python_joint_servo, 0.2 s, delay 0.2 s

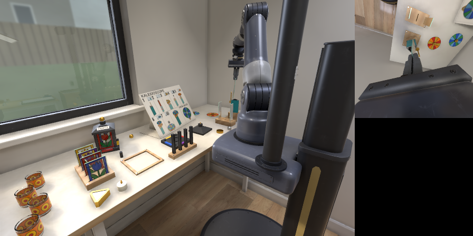R joints 53 34 64 2 76 1, 386 -419 314, 9 -6 -99, 81 58 4, 2. Torso joints 539. Base. Camera -199 670 451, 70 -63 -33, -68 -73 -5
arm.servo_j([0.924, 0.591, 1.121, 0.037, 1.324, 0.017])
arm.gripper.move(0.002)
torso.move(0.539)
base.move(0.000, 0.000, 0.000)

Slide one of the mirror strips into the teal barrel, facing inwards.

arm.servo_j([0.989, 0.658, 1.012, 0.068, 1.313, -0.380])
arm.gripper.move(0.001)
